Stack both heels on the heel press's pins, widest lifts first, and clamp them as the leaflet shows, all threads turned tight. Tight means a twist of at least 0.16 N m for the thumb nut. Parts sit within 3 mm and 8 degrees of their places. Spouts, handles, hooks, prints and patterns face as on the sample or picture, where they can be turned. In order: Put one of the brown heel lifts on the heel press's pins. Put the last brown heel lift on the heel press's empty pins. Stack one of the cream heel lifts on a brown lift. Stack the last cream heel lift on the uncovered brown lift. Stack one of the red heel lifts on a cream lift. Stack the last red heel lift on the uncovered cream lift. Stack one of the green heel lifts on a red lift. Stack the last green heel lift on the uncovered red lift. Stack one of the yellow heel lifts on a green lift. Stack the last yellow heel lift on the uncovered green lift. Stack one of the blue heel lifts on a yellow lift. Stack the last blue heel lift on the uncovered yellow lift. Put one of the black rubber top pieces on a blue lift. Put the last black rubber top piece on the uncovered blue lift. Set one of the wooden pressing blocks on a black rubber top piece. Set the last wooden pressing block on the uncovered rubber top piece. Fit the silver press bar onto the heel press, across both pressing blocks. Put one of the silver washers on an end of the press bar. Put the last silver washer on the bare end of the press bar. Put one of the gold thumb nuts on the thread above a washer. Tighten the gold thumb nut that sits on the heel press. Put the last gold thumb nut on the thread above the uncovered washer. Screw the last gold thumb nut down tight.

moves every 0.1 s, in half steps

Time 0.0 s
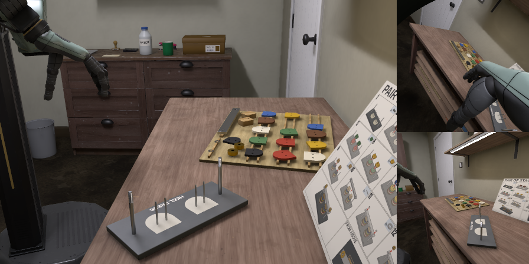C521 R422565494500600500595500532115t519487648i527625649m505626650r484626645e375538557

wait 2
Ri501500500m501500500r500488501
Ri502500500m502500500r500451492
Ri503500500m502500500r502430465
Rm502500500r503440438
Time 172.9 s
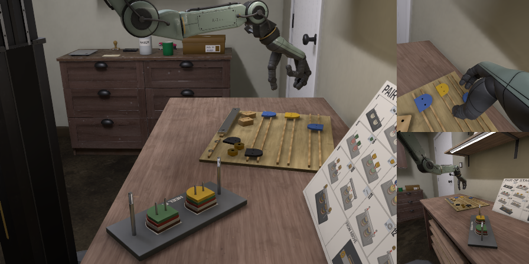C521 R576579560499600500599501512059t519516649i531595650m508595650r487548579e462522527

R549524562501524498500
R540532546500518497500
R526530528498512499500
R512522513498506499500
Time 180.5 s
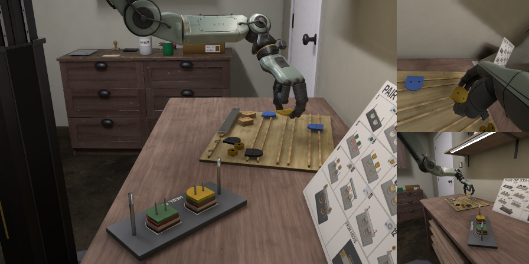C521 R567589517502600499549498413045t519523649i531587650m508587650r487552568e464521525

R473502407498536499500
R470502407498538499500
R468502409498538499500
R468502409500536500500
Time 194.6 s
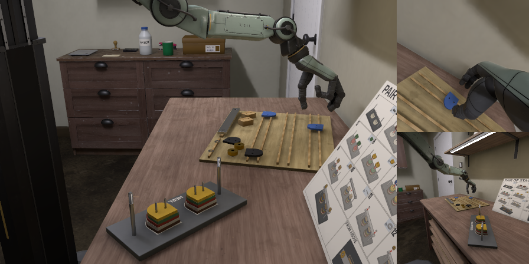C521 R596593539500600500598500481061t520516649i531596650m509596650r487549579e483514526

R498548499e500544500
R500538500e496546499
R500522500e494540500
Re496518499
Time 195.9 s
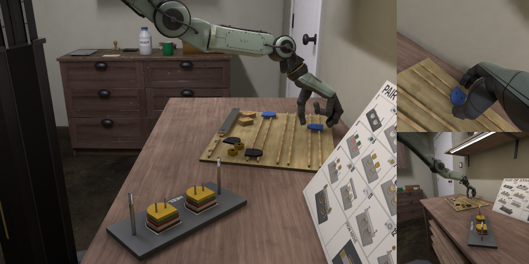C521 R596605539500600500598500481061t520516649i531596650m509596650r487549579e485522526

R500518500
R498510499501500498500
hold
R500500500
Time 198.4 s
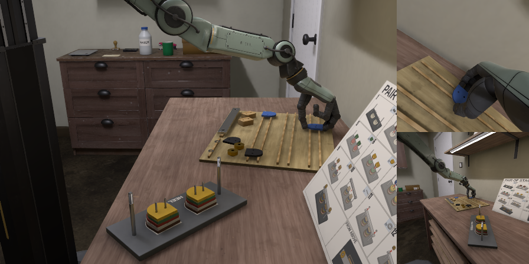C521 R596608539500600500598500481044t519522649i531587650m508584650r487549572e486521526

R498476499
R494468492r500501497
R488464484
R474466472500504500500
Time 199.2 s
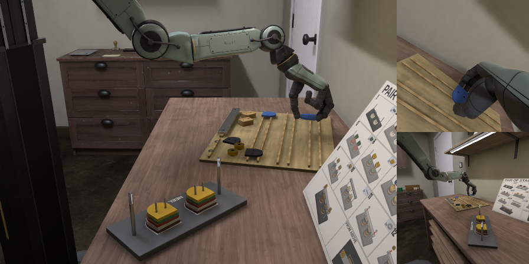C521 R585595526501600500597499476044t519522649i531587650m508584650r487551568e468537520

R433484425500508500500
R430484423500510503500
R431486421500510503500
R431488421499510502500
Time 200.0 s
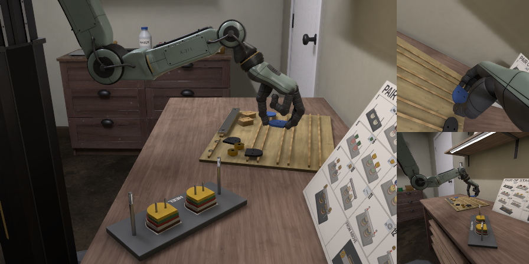C521 R554588491501600500593499462044t519522649i531587650m508584650r487551568e441550510

R431488421500508503500
R431488421499508502500
R430488423499510502500
R430486423499510502500
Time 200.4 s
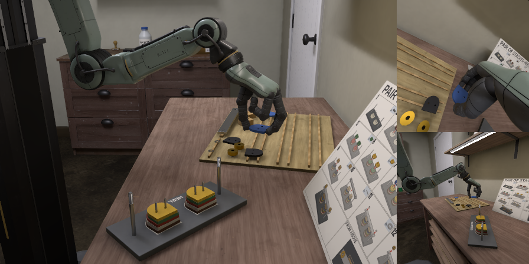C521 R539585474501600500590499456044t519522649i531587650m508584650r487551568e430553507

R430486423499510502500
R431488421499510502500
R432488422499510502500
R432486422499510502500
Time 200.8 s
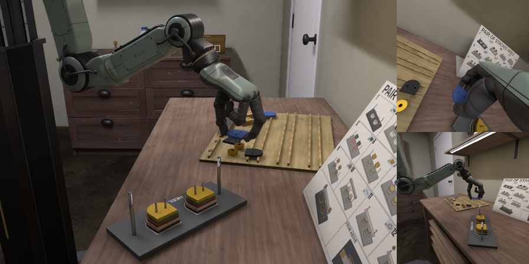C521 R523582457501600500586499449044t519522649i531587650m508584650r487551568e423554506

R431486421499510502500
R431486421499510502500
R431488424500510503500
R431490424500510503500
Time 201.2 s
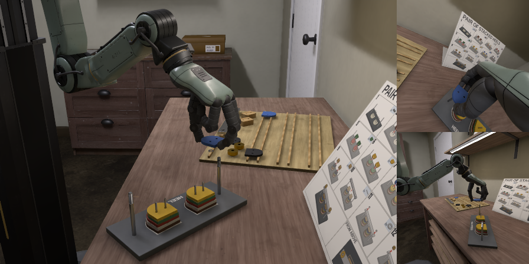C521 R508579439501600500582500443044t519522649i531587650m508584650r487551568e420554505

R431492421500510500500
R432500422500510500500
R431510424499510502500
R439522430499508502500
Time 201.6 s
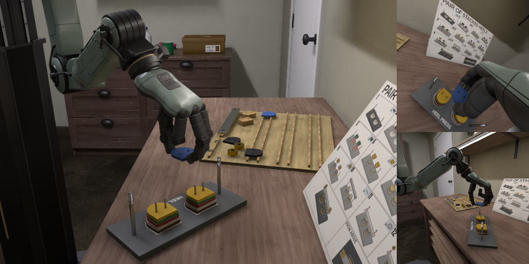C521 R492579422501600501578500437044t519522649i531587650m508584650r487551568e419554501

R448534441499506502500
R460544457499506502500
R476552473
R488548487
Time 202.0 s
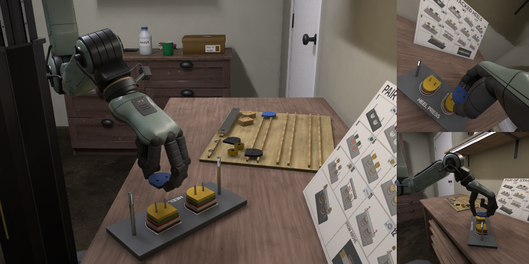C521 R483588411501600501575500434044t519522649i531587650m508584650r487551568e418554500

R494532495
R498518499
R500510500
hold
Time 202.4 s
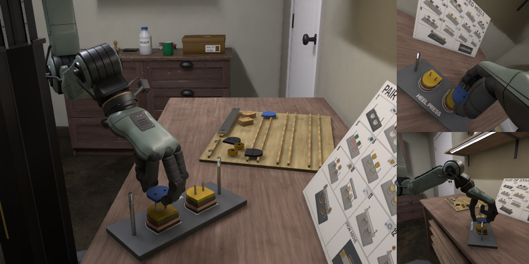C521 R483593410500600500575500434044t519522649i531587650m508584650r487551568e417554501

hold
R500500500500502500500
hold
hold
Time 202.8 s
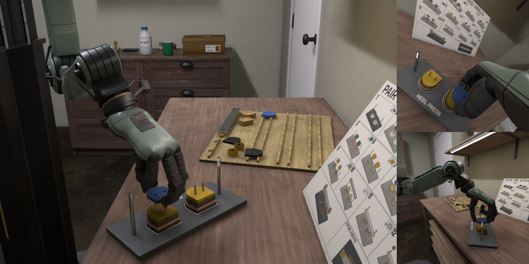C521 R482593410500600500575500434044t519522649i531587650m508584650r487551568e417554501

hold
R502504501
R500510500
R500512500
R500512500
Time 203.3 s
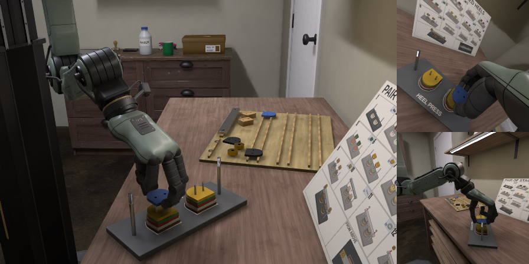C521 R483595410500600500575500434044t519522649i531587650m508584650r487551568e417554501

R500512500
R500514500
R500516500
R500516500
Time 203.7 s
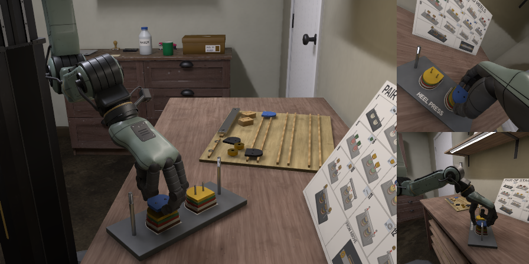C521 R483598410500600500575500434044t519522649i531587650m508584650r487551568e417554501

R500514500
R500512500t500511499i499493499
hold
hold
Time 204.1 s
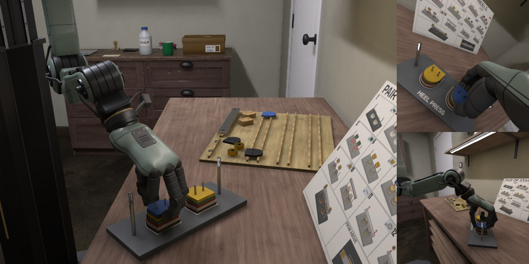C521 R483601410500600500575500434044t519521649i530586650m508584650r487551568e416554502

hold
Rt501509499i500495499m500497499
Rt500503500i500498500m500499500
Rt500499500i500501500m500501500
hold
Rt500499500i500501500m500501500
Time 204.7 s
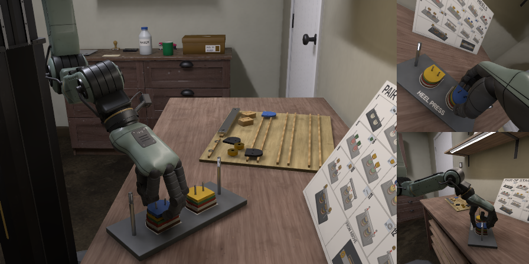C521 R483601410500600500575500434048t518520649i530588650m508585650r487551568e416554502

Rt500499500i500501500m500501500
Rt500497500i500503500m500503500
Rt501494500i500507500m500508500r500499503
Ri500508500m500510500r500499506
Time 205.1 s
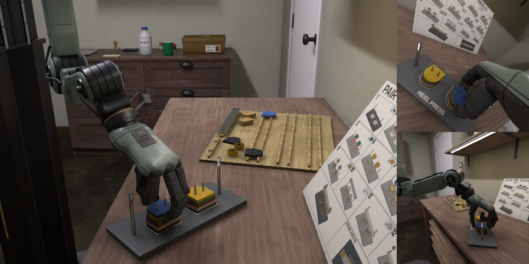C521 R483601410500600500575500434057t519516649i531593650m508591650r487551569e416554502

Rt501498500r500499506
Rt500501500r500499507
Rr500499506
R500498500t500501500r500499505
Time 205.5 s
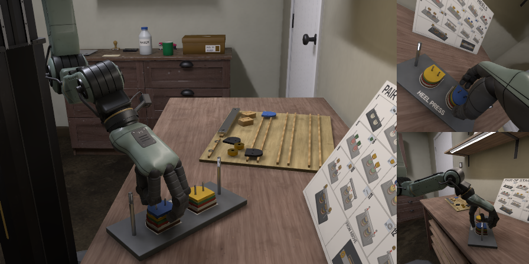C521 R483601410500600500575500434062t519515649i531597650m508596650r487549577e416554502

R500486500
R502472501
R503454508
R508440515500498500500
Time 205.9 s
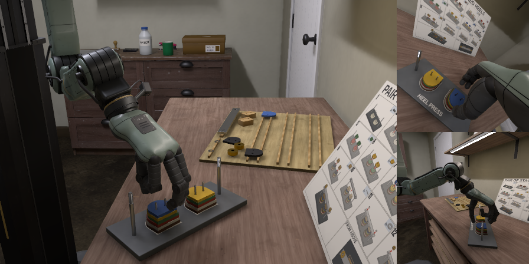C521 R483593411500600500575500434062t519515649i531597650m508596650r487549580e417554502

R516440533
R525446551
R534458570
R544470586
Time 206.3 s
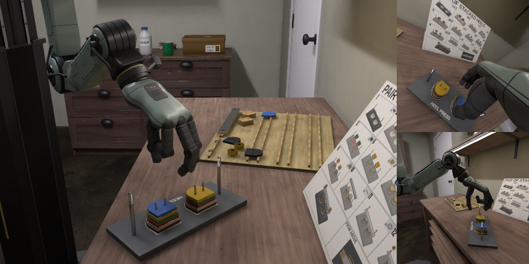C521 R489582424500600500575500434062t519515649i531597650m508596650r487549580e416555505

R549484593
R547494595
R549502596
R550506594
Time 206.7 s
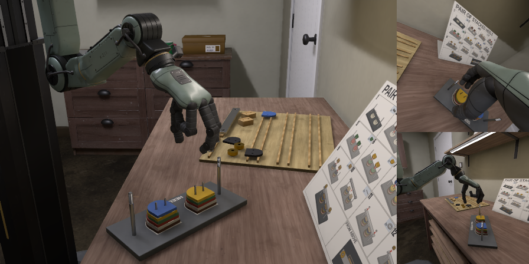C521 R500581446500600499575500434062t519515649i531597650m508596650r487549580e412555512

R549508596
R547508595
R549510596501498498500
R549510596
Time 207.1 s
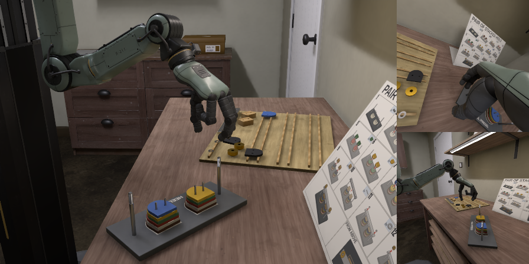C521 R511583468500600499575499434062t519515649i531597650m508596650r487549580e410555514

R549508596
R549508593
R549510593
R549508596
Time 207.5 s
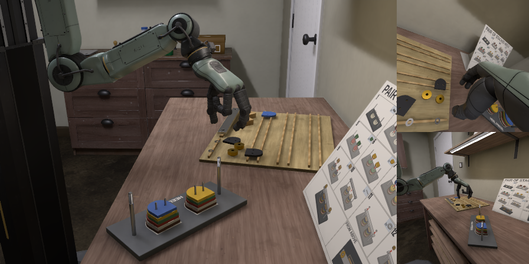C521 R522585489500600499576499434062t519515649i531597650m508596650r487549580e414555513

R549508596
R549508596
R549508596
R547508595
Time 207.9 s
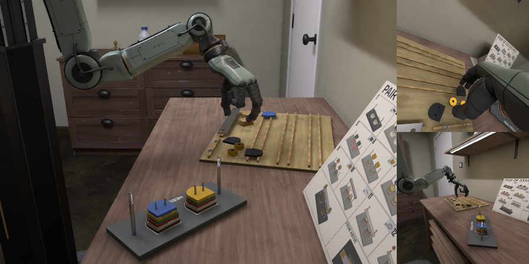C521 R532587511500600499575499434062t519515649i531597650m508596650r487549580e423554515

R549508596
R547508595502498501500
R547508595
R550508594501498498500
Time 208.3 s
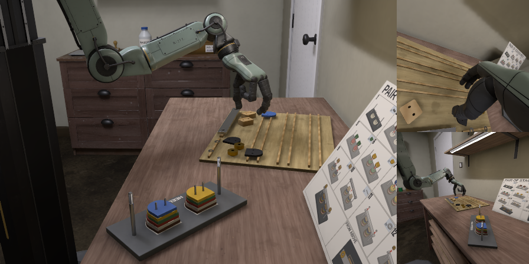C521 R543589532500600499576500435062t519515649i531597650m508596650r487549580e436552522

R549508596
R549508596
R547508595
R547512595
